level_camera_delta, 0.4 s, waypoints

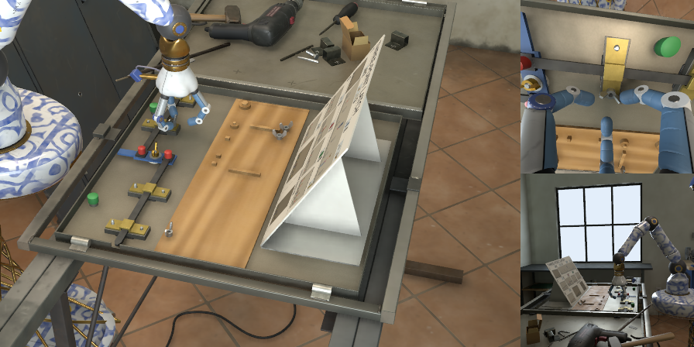R -170 1093 1617, 0 100 0, 63 1 78, 40, tips 0 -28 132, 26 13 133, -25 13 133. Base. Camera 2024, 1 61 80, 100 -1 0

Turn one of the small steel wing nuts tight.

R476500518500501500499t500500500i498501500m500501500 B500500500
